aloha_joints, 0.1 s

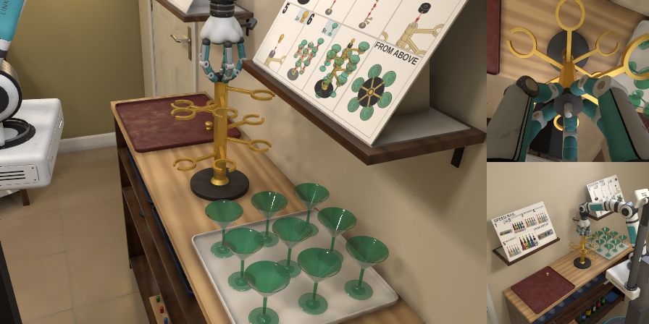R joints -14 16 95 0 69 131, 571 124 1193, 0 0 -100, -46 -89 0, 31, tips 0 -24 146, 21 -11 146, 17 17 146, -10 21 146, -22 -4 145. Torso joints 758. Base. Camera 351 -1014 1587, 21 85 -49, 97 -23 4
[-0.237, 0.275, 1.663, 0.000, 1.206, 2.281, 0.19, 0.000, -0.024, 0.146, 0.021, -0.011, 0.146, 0.017, 0.017, 0.146, -0.010, 0.021, 0.146, -0.022, -0.004, 0.145, 0.758, 0.000, 0.000, 0.000]

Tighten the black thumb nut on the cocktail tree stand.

[-0.239, 0.274, 1.660, 0.000, 1.210, 2.281, 0.10, 0.000, -0.013, 0.141, 0.009, -0.001, 0.139, 0.004, 0.008, 0.139, -0.008, 0.005, 0.139, -0.008, -0.007, 0.140, 0.758, 0.000, 0.000, 0.000]
